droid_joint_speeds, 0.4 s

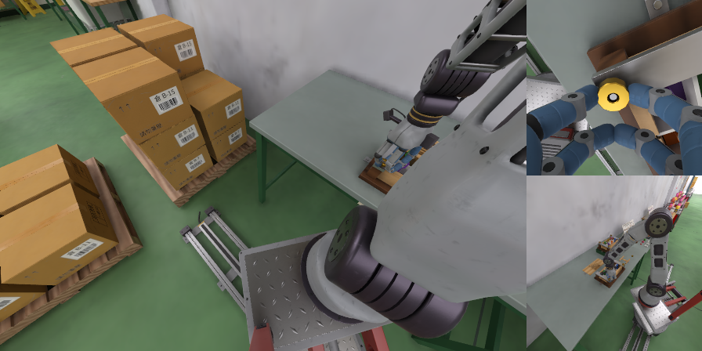R joints 44 13 135 -10 37 43, 527 -261 98, -12 -2 -99, 19 -98 0, 20, tips 18 -18 147, 18 18 147, -18 5 142, -18 -6 142. Torso joints 381. Base. Camera 292 175 519, 54 -12 -83, -21 -98 0

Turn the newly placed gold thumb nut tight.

[0.07, 0.02, -0.03, 0.38, 0.11, 1.81, 0.96, 0.000, 0.000, 0.000, 0.000, 0.000, 0.000, 0.000, 0.000, 0.000, 0.000, 0.000, 0.000, 0.000, 0.000, 0.000, 0.000]
